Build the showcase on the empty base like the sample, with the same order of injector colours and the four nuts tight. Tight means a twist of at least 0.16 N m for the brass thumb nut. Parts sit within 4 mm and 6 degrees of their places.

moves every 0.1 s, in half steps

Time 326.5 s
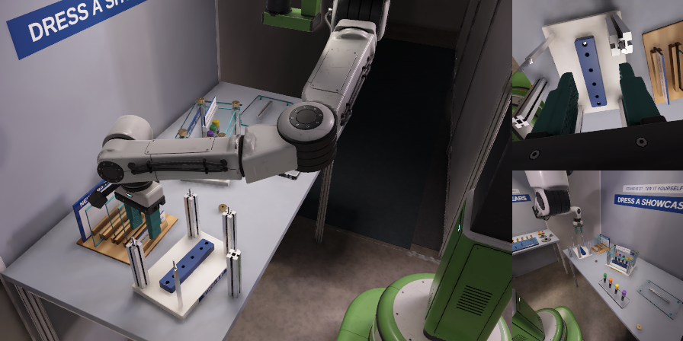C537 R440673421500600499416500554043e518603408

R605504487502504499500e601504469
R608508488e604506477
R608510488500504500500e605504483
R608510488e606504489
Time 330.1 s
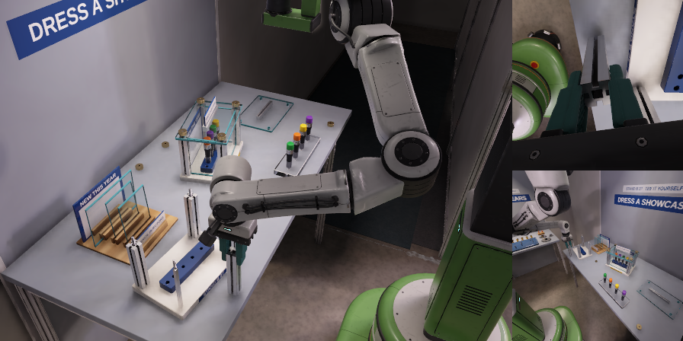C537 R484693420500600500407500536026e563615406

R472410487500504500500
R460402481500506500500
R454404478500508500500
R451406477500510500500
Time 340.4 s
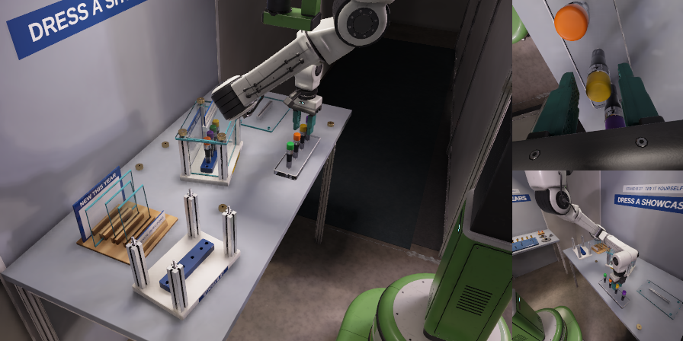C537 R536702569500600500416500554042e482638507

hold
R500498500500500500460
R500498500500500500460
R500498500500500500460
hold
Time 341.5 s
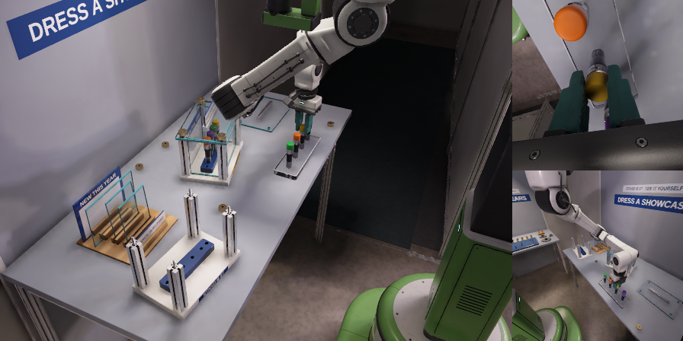C537 R536702569500600500416500554023e482638506

R500440500
R497414493e477470511
R490400485
R483394475e461442503
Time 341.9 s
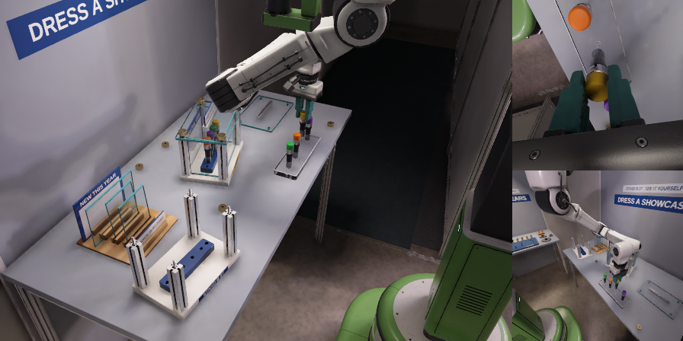C537 R535686568500600500416500554023e477633508

R476402465e454426496
R463434447e457440456
R450466429
R443488414
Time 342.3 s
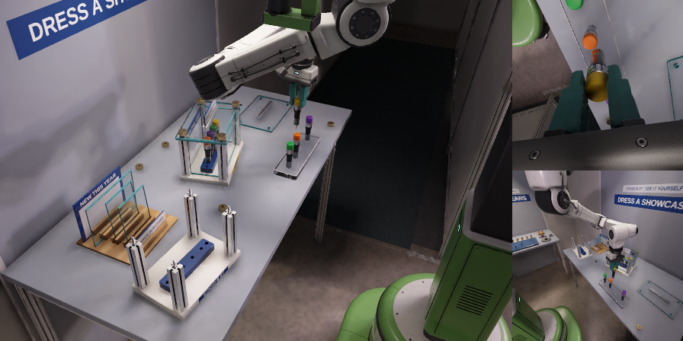C537 R527671557500600500416500554023e469621499

R442498410
R442502410
R441502409
R441502409
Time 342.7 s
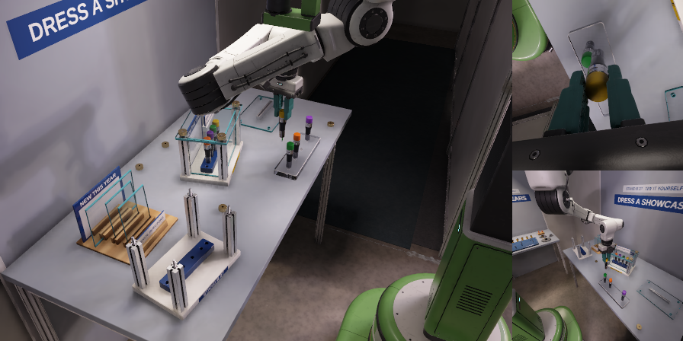C537 R514672538500600500416500554023e468614469

R442502408
R442504408498498501500
R442504408
R442504408e570450378
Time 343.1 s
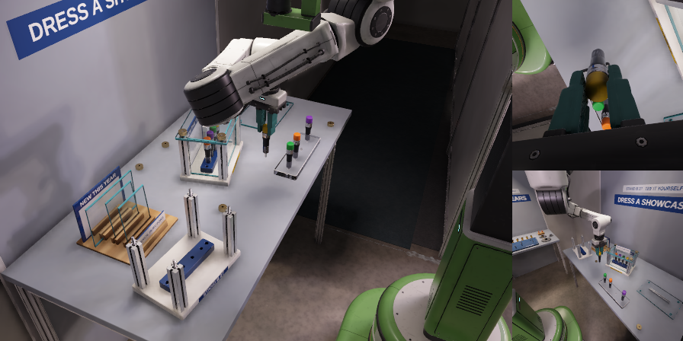C537 R502673518500600500416500554023e477602440

R444504407
R444506407e586462401
R444504407e597482411
R446504406e601494423
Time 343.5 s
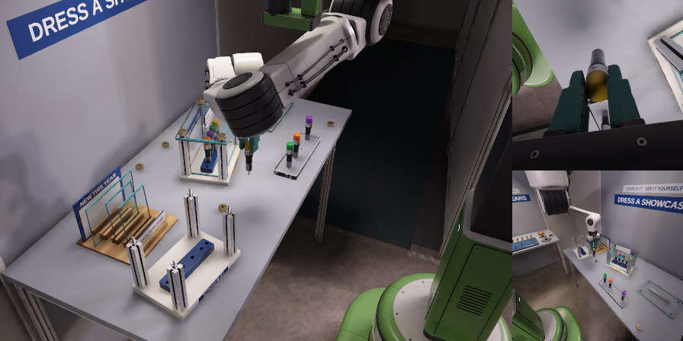C537 R490674498500600500416500554023e496595418

R446504406
R446506406
R448506405
R448506405
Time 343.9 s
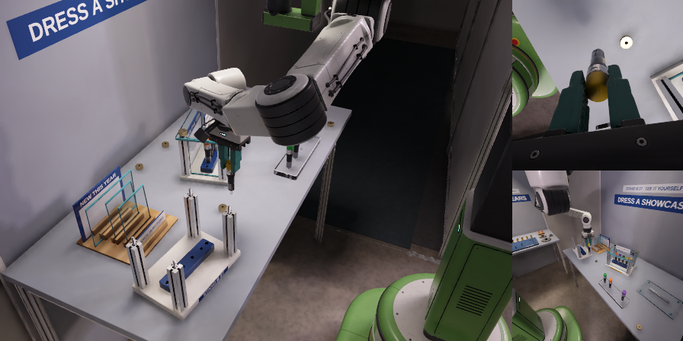C537 R478676478500600500416500554023e512589408

R448506405
R450512404
R451518406
R456532412
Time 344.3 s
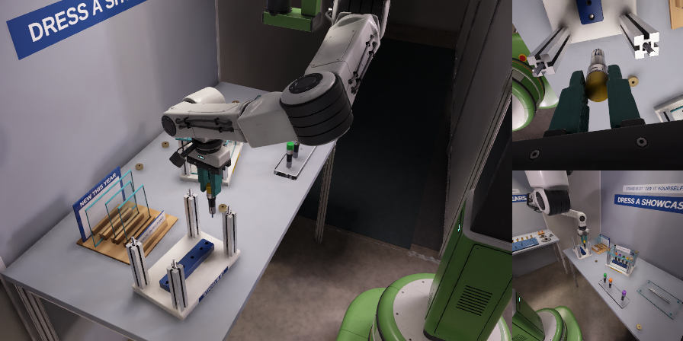C537 R467679457500600500416500554023e520587404

R462544425
R477552451
R490550480
R496530497e494518505
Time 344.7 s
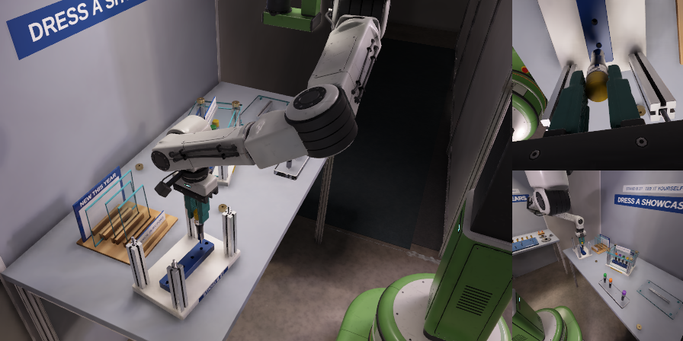C537 R462689446500600500416500554023e522593404

R498510501e495504503
R501498502500498500500e496494500
hold
hold
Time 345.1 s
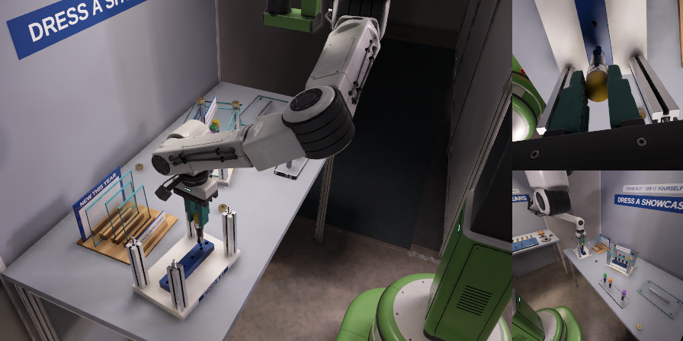C537 R462691447500600500415500553023e521593404

hold
hold
R500502500
R501506502500502500500
R501508502
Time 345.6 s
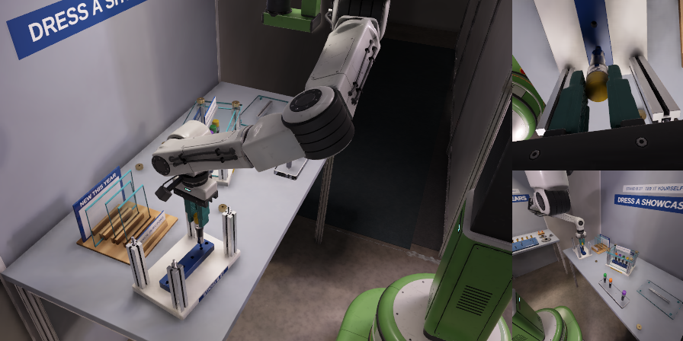C537 R462691447500600500415500553023e521594405

R501508502
R500510500
R500510500
R500510500
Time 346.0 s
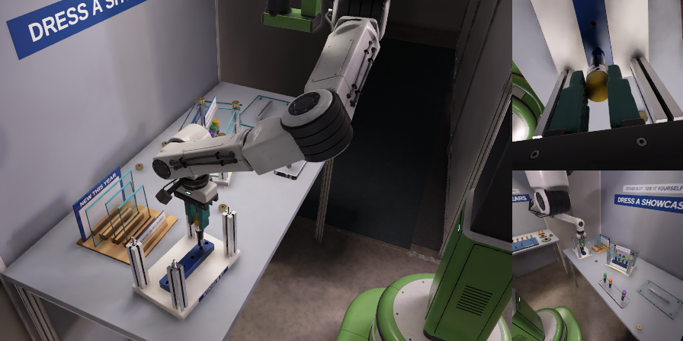C537 R462694447500600500416500554023e521595405

R500510500
R500510500
R500508500
R503508501
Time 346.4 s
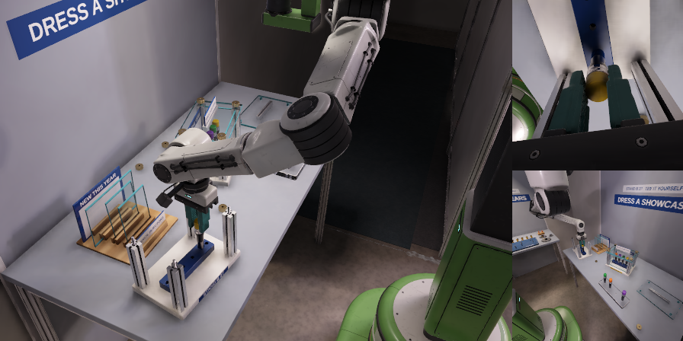C537 R461696447500600500416500554023e520597405

R503508501
R500506500
hold
R500502500
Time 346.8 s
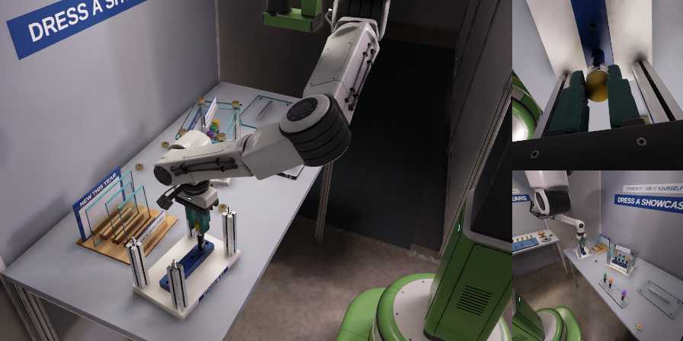C537 R462697447500600500416501554023e520598406

hold
hold
R500498500
hold
hold
hold
R500500500500500500519
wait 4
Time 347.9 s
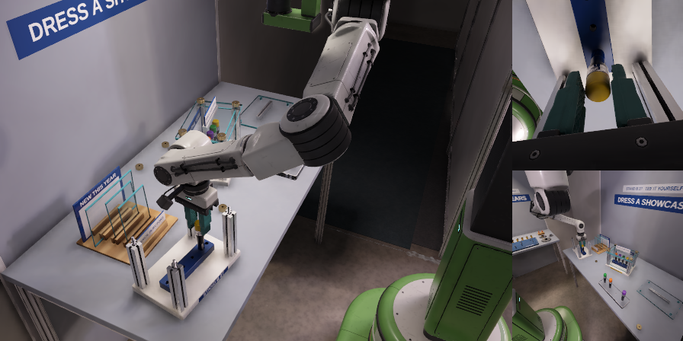C537 R462697447500600500416500554034e520598406

hold
hold
hold
R500488500
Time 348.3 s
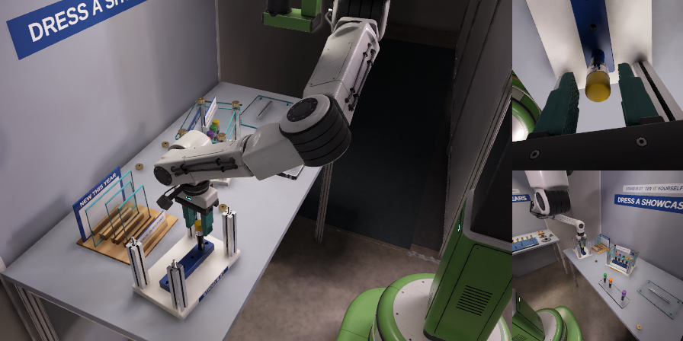C537 R462697447500600500416500554042e520598406

R500460500
R506436508
R517428527
R533438551
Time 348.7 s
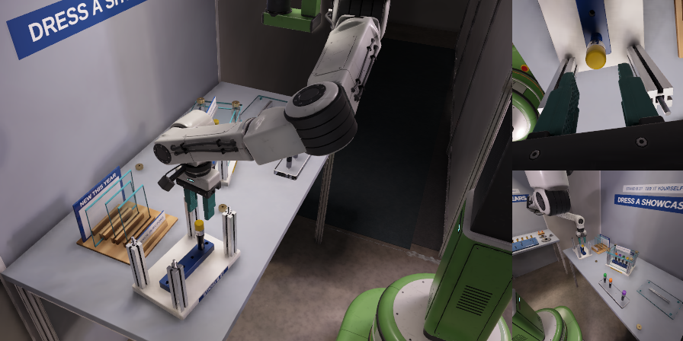C537 R464684451500600500416500554042e522591404

R549466574e493480499
R558490590e479502508
R562500597e472516511
R562500597
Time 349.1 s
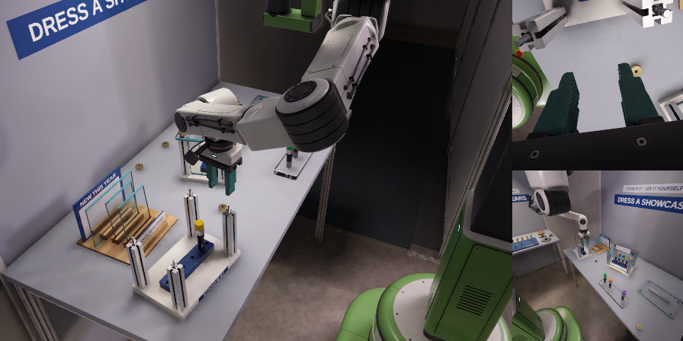C537 R476682469500600500416500554042e518591405

R562500597
R564502596
R564500596
R562500597
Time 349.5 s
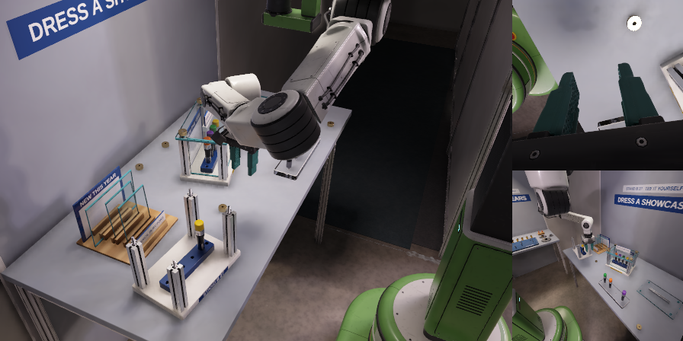C537 R490682490500600500416500554042e509599411

R562500597
R564500596
R563500594
R562500597e446586595
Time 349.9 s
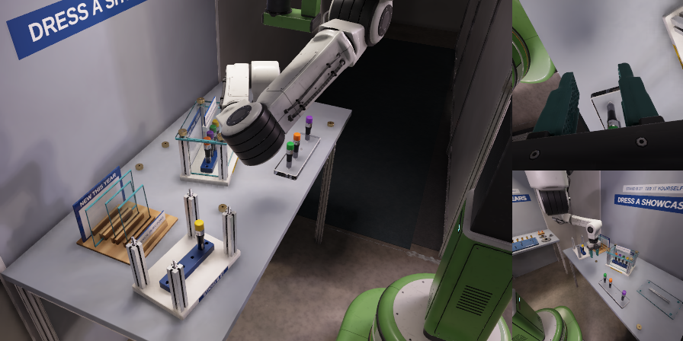C537 R503682510500600500416500554042e495613426

R562500597
R564500596500502500500
R563500594e447554634
R558500590e437522641
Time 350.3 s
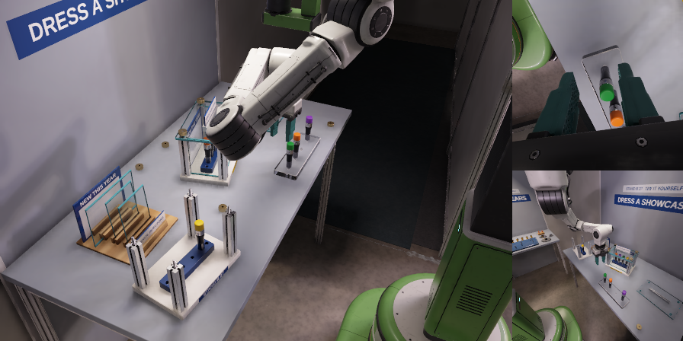C537 R517682530500600499416500555042e484630452

R551500578e449510629
R538500557e469506597
R521500530e486502549
hold
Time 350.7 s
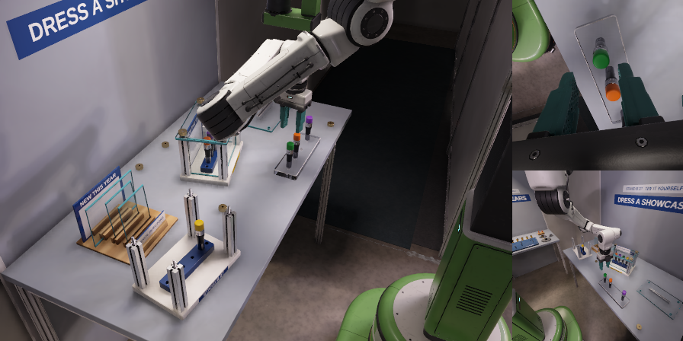C537 R523682540500600499416500554042e477631473

hold
R500524504
R502552508
R502570508
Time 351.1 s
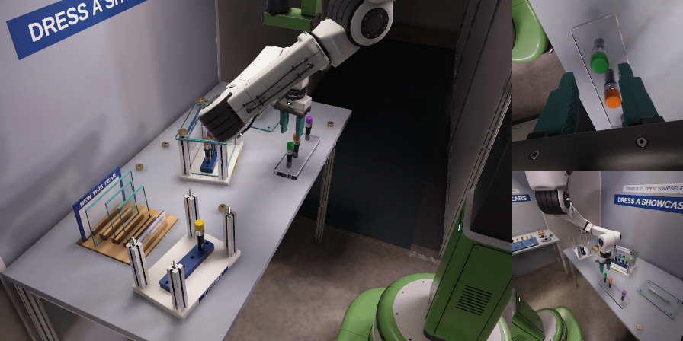C537 R524690542500600500416500555042e478632473

R501574506
R500564504
R501548502
R502524499
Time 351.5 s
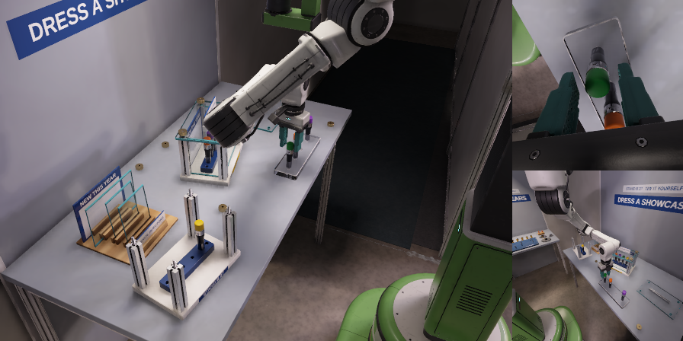C537 R524702542500600499416500554042e480636472

hold
R499500498
hold
R500500500500500500460
R500498500500500500460
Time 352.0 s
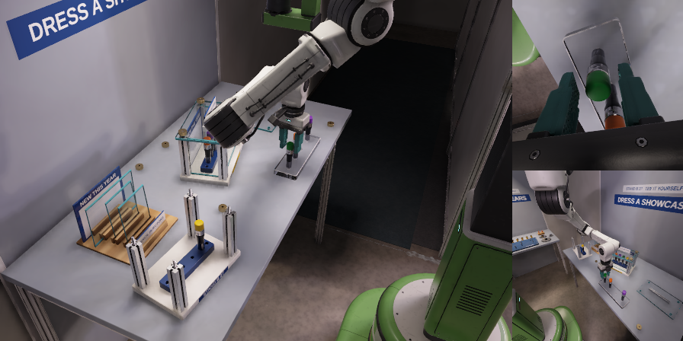C537 R524703542500600500416500555042e481636472

R500498500500500500460
hold
R500500500500500500462
hold
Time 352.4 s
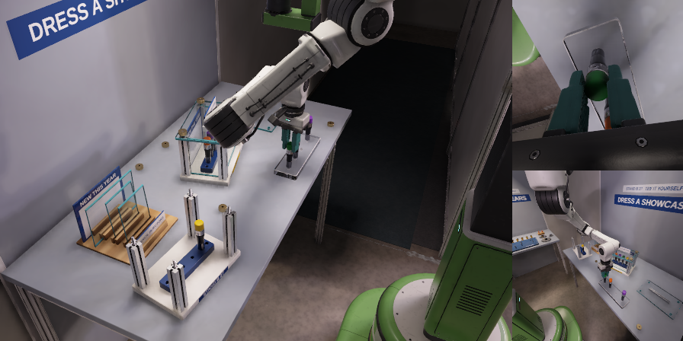C537 R524702542500600500416500555023e481636472

hold
hold
R500494500
R500470500
R496444497
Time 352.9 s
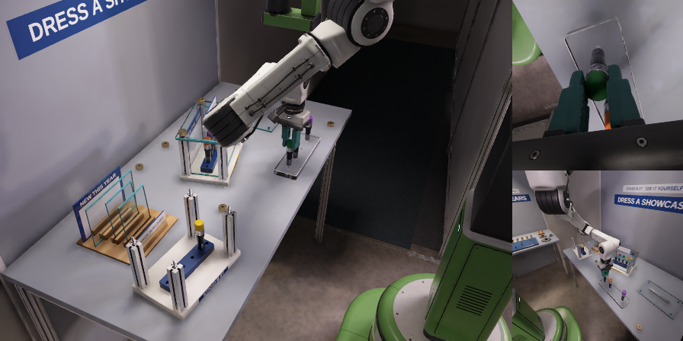C537 R524698542500600500416500555023e480635472

R475430485
R451428468
R431440453
R422454444
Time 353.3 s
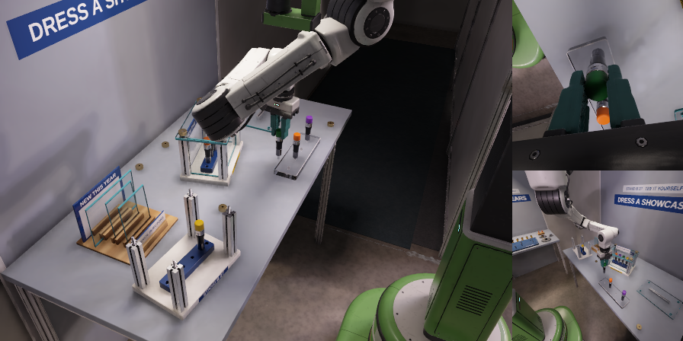C537 R512685535500600500416500555023e476625463

R420462439
R422462435
R425462432500498500500
R426460429
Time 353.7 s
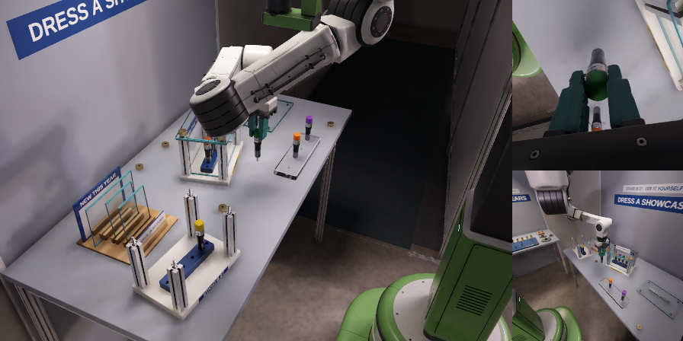C537 R496677521500600500416500554023e478609443

R430460427
R432460424
R438460421
R441460418e567466428
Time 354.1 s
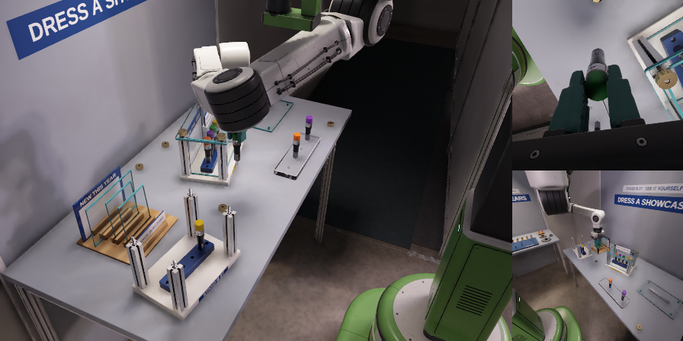C537 R481669504500600500416500554023e488595425

R444460416501500502500e577486434
R448460414e573478440
R451460412e563462452
R455460411e559460461
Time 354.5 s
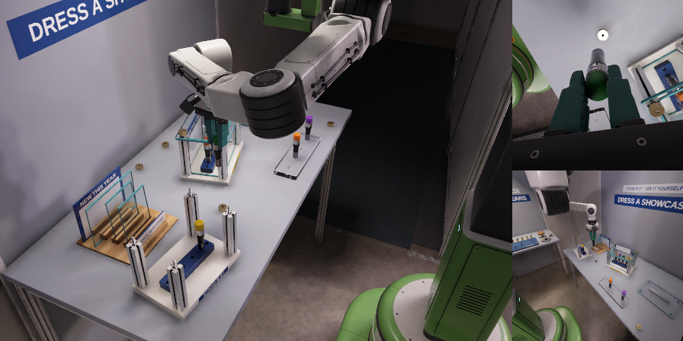C537 R470660486500600500416500554023e503590412

R458460407e561460462
R461462405e557464471
R467466403e560468471
R470472401e554476479
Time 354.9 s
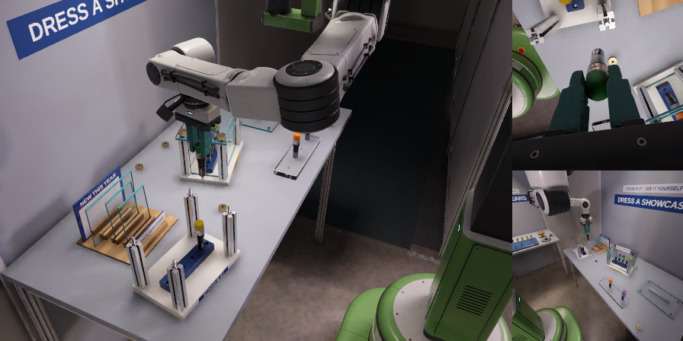C537 R462653465500600501416500554023e516582405

R474490399e549488483
R477514400500498500500e548502484
R484544410
R488566424
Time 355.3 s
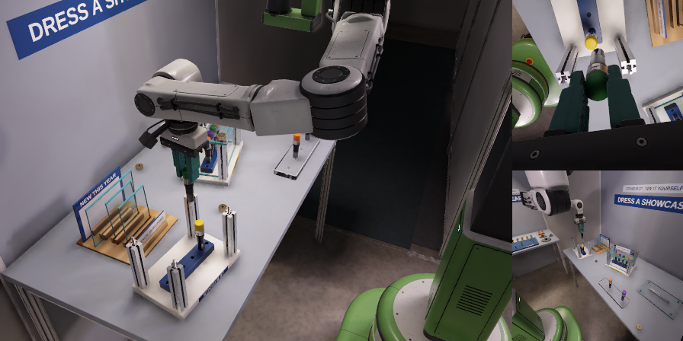C537 R458658445500600501415500553023e526583402

R493586448498500501500
R497598470
R499602489e495554509
R499598498
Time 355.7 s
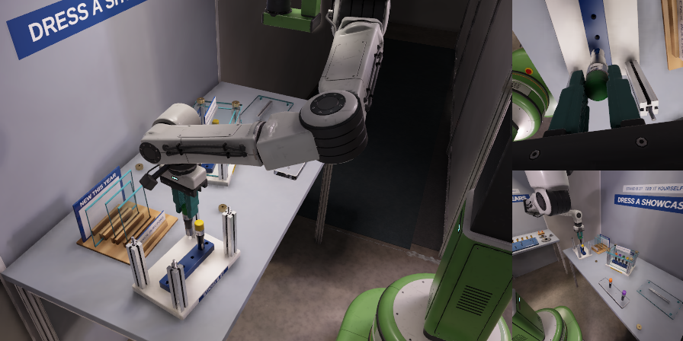C537 R457679439500600500415500553023e527594403

R500582500
R501560502
R500530500
hold
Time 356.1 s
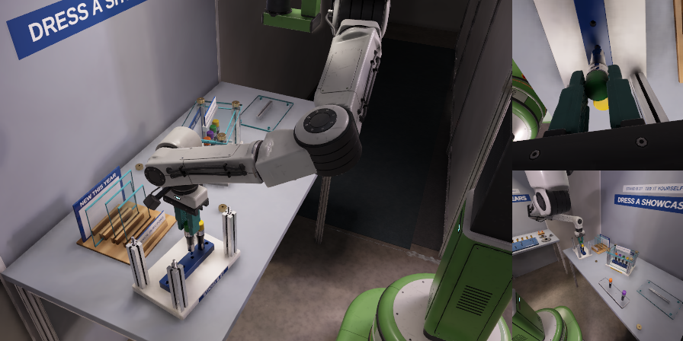C537 R457690439500600500415500553023e526602405

R501498502
hold
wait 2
R500500500
R500504500
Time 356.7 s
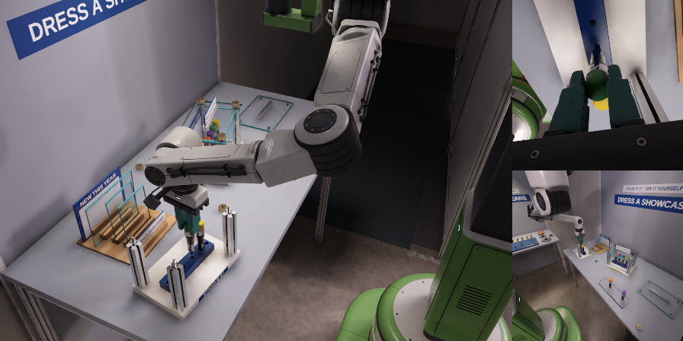C537 R457691439500600500415500553023e526603405

R502508499
R500510500
R500510500498500501500
R500510500
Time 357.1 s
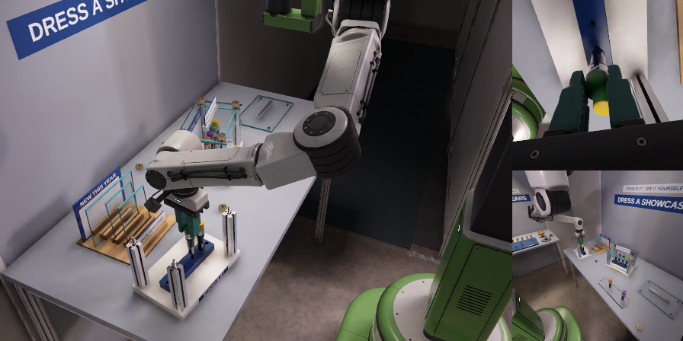C537 R457693439500600500415500553023e526604405

R500508500
R500508500
R500510500
R501510502
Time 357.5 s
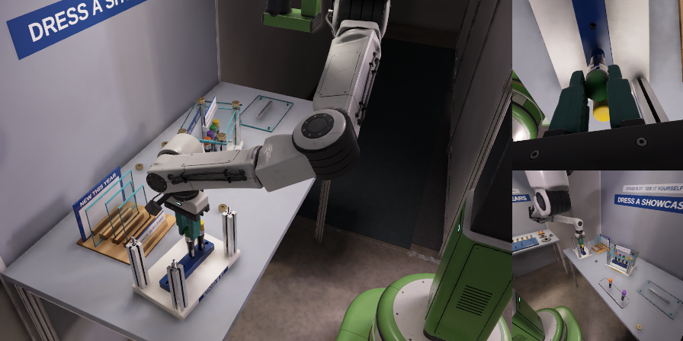C537 R457695439500600500415500553023e526605406

R501510502
R500508500
R500506500
hold
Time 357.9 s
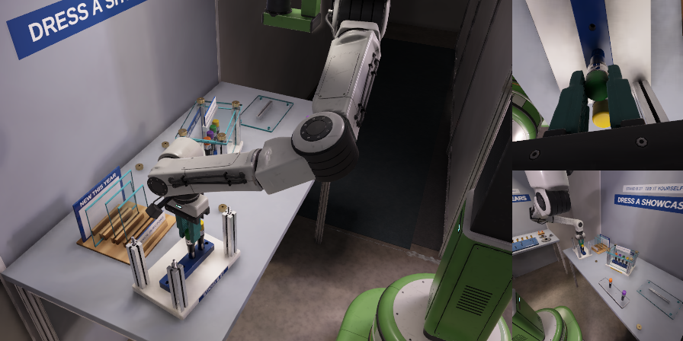C537 R457697439500600499415500553023e526607406

R502500499
hold
hold
R500502500499500498519
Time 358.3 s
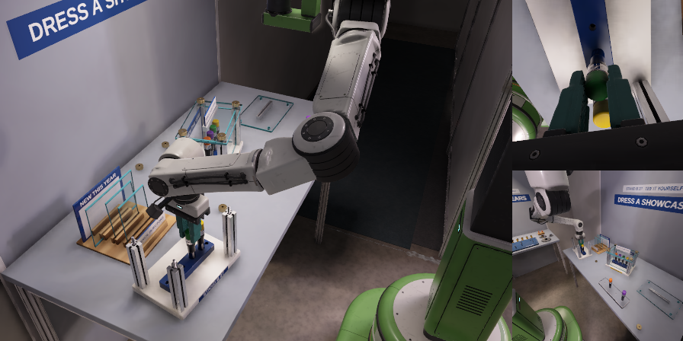C537 R457697439499600500415500553023e526607406

hold
hold
hold
hold
